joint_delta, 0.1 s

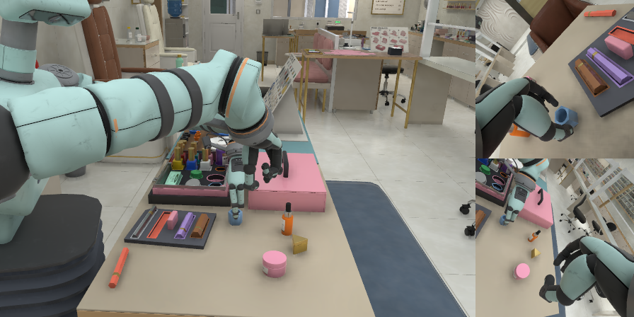R joints 95 102 -69 114 130 -66 12, 500 -299 192, 0 0 -100, 76 65 0, 11, tips 14 23 90, 15 56 92, 5 37 62. L joints 82 28 -56 83 114 -82 -11, 506 -70 35, 0 0 -100, 15 99 0, 23, tips 13 -14 105, 13 -64 105, 5 -37 62. Torso joints 160. Base. Camera 331 -881 466, 20 91 -35, 98 -21 2

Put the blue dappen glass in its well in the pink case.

R500500500500500500500499t500499500i500500500m500500500 L492497499496492505492494t499496500i499504500m500500500 B500500500
